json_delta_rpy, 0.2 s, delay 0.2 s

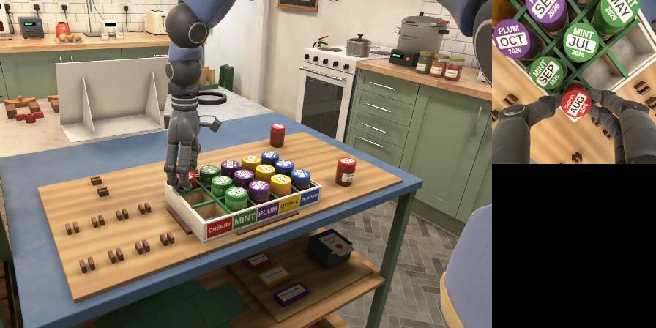R 528 -664 87, 0 0 -100, 23 97 0, 40, tips 0 -30 176, 15 33 178, -15 32 178. Base. Camera 424 172 525, -5 -90 -43, -100 3 5

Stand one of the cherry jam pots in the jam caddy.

{"arm": {"thumb": {"thumb_x": 0.0, "thumb_y": -11.2, "thumb_z": 3.0}, "index": {"index_x": 0.0, "index_y": 10.0, "index_z": 2.0}, "middle": {"middle_x": 0.0, "middle_y": 11.0, "middle_z": 2.0}}}
